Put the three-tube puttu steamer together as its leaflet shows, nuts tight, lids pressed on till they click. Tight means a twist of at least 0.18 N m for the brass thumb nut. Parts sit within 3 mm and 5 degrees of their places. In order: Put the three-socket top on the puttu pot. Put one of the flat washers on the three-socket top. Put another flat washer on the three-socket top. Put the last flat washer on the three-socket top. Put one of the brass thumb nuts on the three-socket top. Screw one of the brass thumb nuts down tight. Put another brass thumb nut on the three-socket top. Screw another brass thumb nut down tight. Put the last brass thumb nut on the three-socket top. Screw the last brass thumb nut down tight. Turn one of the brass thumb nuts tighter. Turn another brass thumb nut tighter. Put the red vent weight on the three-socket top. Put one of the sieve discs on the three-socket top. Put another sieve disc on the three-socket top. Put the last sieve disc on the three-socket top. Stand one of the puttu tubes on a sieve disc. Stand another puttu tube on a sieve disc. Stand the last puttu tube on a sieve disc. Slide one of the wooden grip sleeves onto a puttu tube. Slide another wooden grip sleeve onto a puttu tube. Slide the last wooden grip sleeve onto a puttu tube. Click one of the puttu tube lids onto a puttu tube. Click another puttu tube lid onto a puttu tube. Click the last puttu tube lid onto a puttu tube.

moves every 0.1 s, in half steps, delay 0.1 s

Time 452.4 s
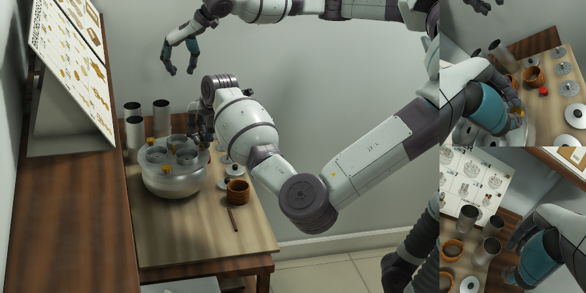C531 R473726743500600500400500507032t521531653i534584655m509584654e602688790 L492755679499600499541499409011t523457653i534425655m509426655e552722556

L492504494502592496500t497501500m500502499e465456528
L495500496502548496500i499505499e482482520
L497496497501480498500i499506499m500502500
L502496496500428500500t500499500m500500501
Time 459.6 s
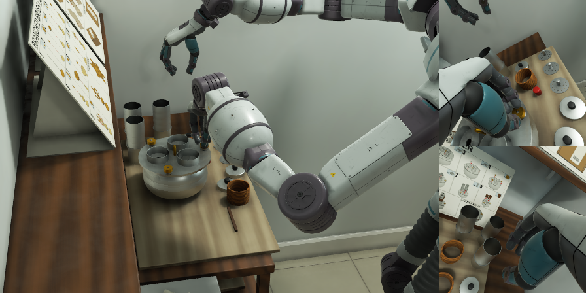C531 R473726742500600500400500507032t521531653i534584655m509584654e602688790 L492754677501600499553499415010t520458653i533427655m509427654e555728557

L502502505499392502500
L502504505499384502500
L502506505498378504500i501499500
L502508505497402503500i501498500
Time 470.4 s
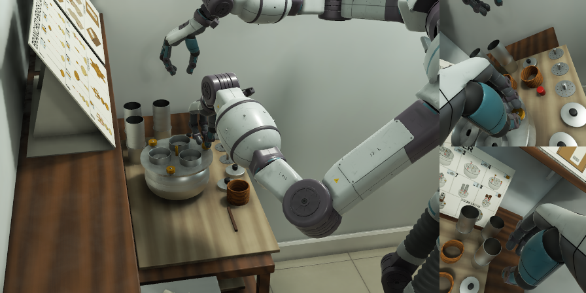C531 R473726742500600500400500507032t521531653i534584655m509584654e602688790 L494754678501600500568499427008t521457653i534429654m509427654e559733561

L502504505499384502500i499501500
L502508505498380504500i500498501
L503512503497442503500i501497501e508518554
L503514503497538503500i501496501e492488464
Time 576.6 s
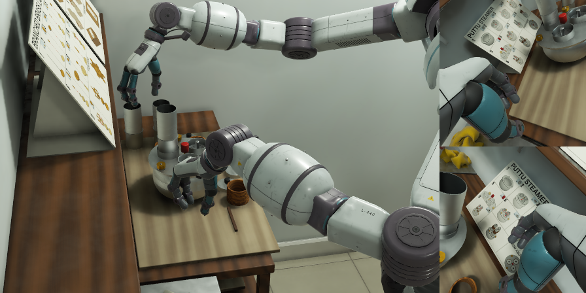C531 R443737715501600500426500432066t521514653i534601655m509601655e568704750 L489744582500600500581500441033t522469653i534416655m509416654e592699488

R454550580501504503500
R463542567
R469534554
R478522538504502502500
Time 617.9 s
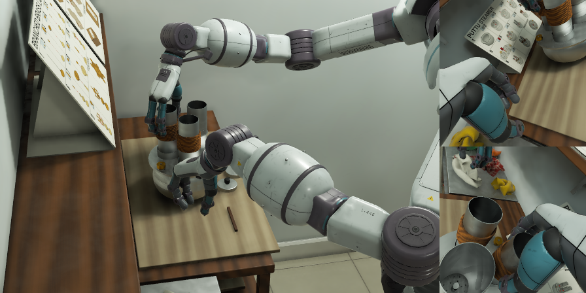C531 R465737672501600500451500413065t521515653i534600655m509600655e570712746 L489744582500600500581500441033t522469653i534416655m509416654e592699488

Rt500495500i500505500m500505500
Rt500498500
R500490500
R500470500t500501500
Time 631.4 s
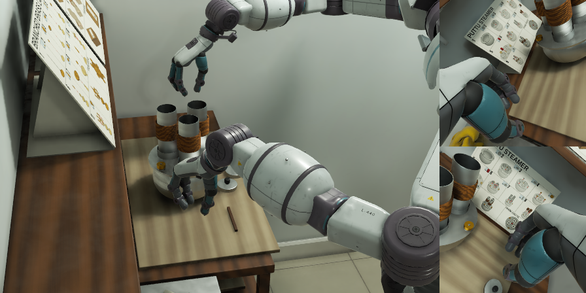C531 R480738730500600501408501460023t521536653i534579655m509580655e604684793 L489744582500600500581500441033t522469653i534416655m509416654e592699488

R491592549497446501500
R495604524499450502500e482542476
R499610506500466500500e483544475
R499604502e489540480
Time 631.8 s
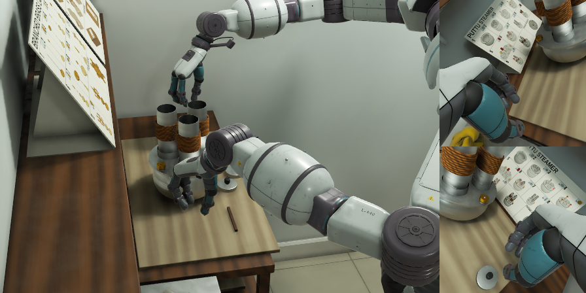C531 R478757739500600500429500430023t521537653i534580654m509580655e602692789 L489744582500600500581500441033t522469653i534416655m509416654e592699488

R503592499e497538483
R501572498e500530487
R500548500e501520489
R502538501e501514494
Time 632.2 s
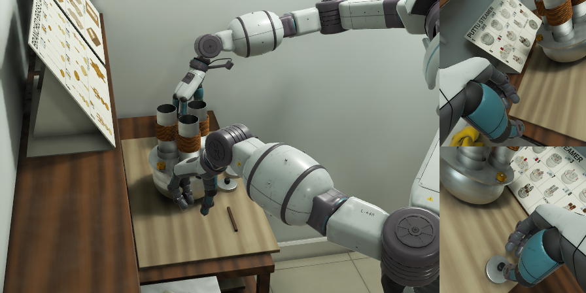C531 R478773738500600500431500428023t521537653i534580654m509580655e601699786 L489743582500600500581500441033t522469653i534416655m509416654e592699488

R500520500
hold
hold
hold
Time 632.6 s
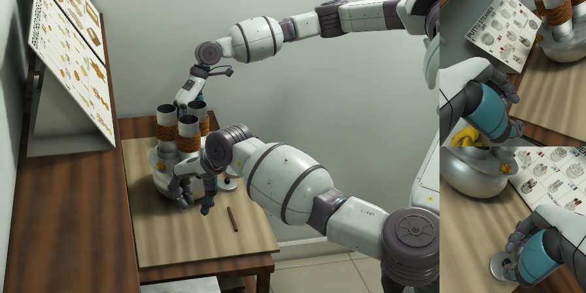C531 R478777738500600500431500428023t521537653i534580654m509580655e601700785 L489744582500600500581500441033t522469653i534416655m509416654e592699488

hold
R499514502
R499528502
R500536500
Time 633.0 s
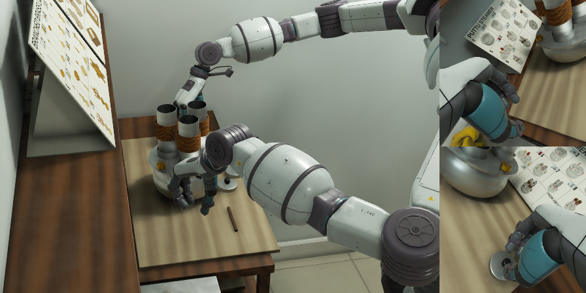C531 R478780739500600500431500428023t521537653i534580654m509580655e600701785 L489744582500600500581500441033t522469653i534416655m509416654e592699488

R499530502
R499516502501500503500
hold
hold
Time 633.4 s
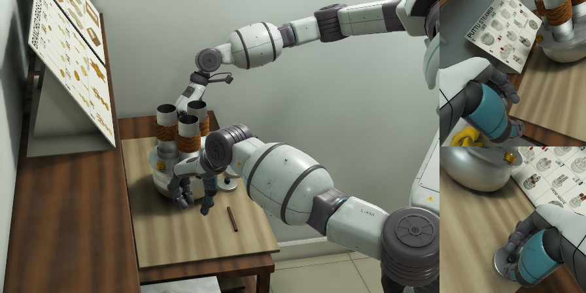C531 R478784739499600500431500428023t521537653i534580654m509580655e601703784 L489744582500600500581500441033t522469653i534416655m509416654e592699488

hold
hold
R500502500
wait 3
Rt500504500i500497500m500496500
Rt500505500i500495500m500494500
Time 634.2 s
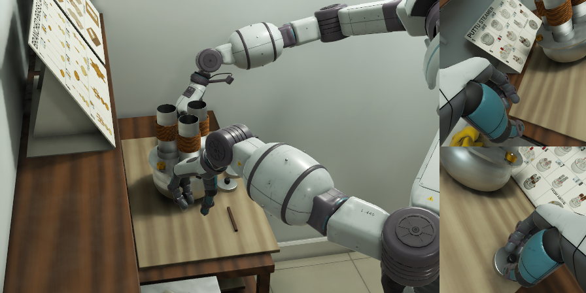C531 R478784739499600500431500428023t521537653i534580654m509579655e601703784 L489744582500600500581500441033t522469653i534416655m509416654e592699488

Rt500505500m500494500
Rt500505500i500495500m500494500
Rt500505500i500495500m500494500
Rt500505500i500495500m500499499
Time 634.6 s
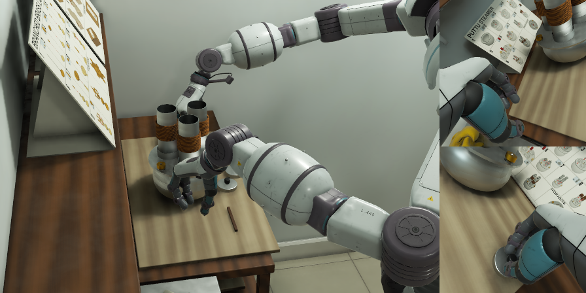C531 R478784739499600500431500428011t521542654i534573655m509572655e601703784 L489744582500600500581500441033t522469653i534416655m509416654e592699488

Rt500500499i500497500
R502502501t501506498m500496498
Rt501510497i499497498m500493498
hold
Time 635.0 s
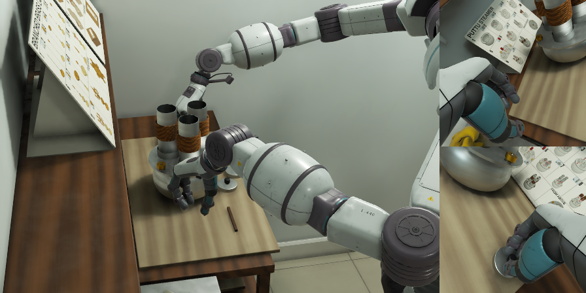C531 R478784739499600500431500428008t521543653i534571655m509572655e601703784 L489744582500600500581500441033t522469653i534416655m509416654e592699488

R500492500
R500478500
R498458499
R499440502
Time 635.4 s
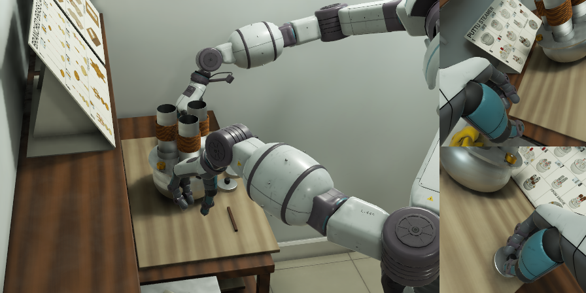C531 R479781739499600500431500428007t522544653i534572654m509571655e601702785 L489744582500600500581500441033t522469653i534416655m509416654e592699488

R500422500e501462516
R499408497e502456519
R499398493e499456517
R498396486t500510497i499496499e496460514
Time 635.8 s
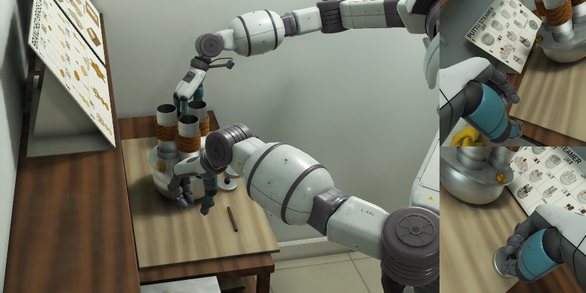C531 R478765739499600500431499428007t522544653i534572654m509571655e602694789 L489743582500600500581500441033t522469653i534416655m509416654e592699488

R493394473t500511497e489462506
R490396458t500512496i499495498m499493497e480464500
R490408440e473470492
R489418429e466474487
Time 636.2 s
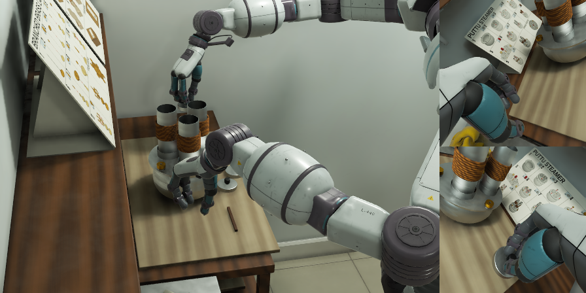C531 R477744732499600500431499428007t522544653i534571654m509571655e599687789 L489744582500600500581500441033t522469653i534416655m509416654e592700488

R484426420t500508498i499497499m500495498e461476480
R483434413e455480473
R483440408e452482469
R483440407e450482466
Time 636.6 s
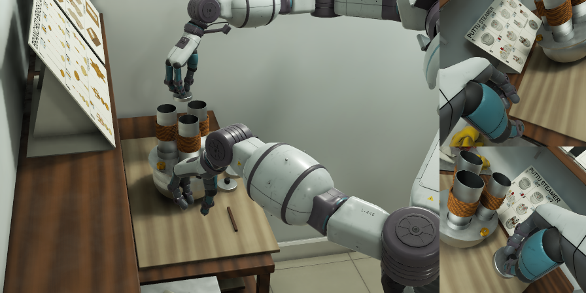C531 R474730716499600500431500428007t522544653i534572654m509571655e590682784 L489744582500600500581500441033t522469653i534416655m509416654e592699488

R483442407e449480463
R483442407e448480461
R483442407e447478456
R484446405e446478454
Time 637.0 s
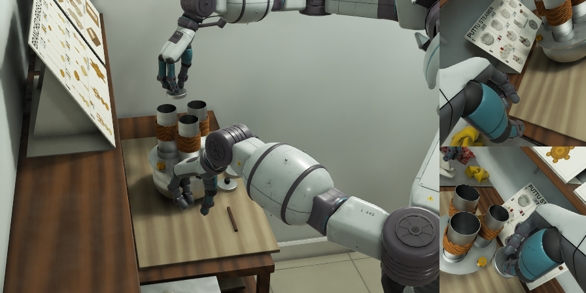C531 R470718697499600500431500428007t522544653i534572654m509571655e580678776 L489744582500600500581500441033t522469653i534416655m509416654e592699488

R483450407e448478450
R484462409e451482449
R487486423e461492456
R488512444
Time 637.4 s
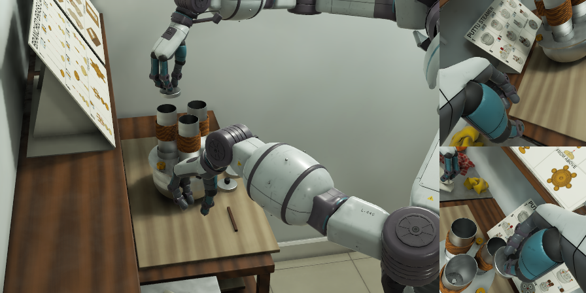C531 R467709678500600500431500428007t522544653i534572654m509571655e570674767 L489744582500600500581500441033t522469653i534416655m509416654e592699488

R493530468
R498530486t499509497
R501518498
R502510501
